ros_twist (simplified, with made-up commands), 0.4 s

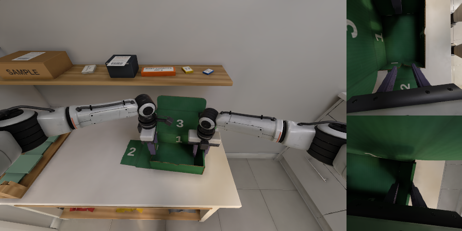R 471 -130 797, 1 -1 -100, -11 -99 0, 36. L 487 93 846, 1 -1 -100, -100 3 -1, 52. Base. Head 0 44. Camera 148 -1 1377, 72 0 -69, 0 -100 0

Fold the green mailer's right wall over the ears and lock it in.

right_twist: {linear: {x: -0.002, y: -0.026, z: 0.008}, angular: {x: 0.00, y: 0.00, z: 0.00}}
right_gripper: {position: 0.017}
left_twist: {linear: {x: 0.000, y: 0.000, z: 0.000}, angular: {x: 0.00, y: 0.00, z: 0.00}}
left_gripper: {position: 0.055}
cmd_vel: {linear: {x: 0.000, y: 0.000}, angular: {z: 0.000}}
head: {pan: 0.00, tilt: 0.00}
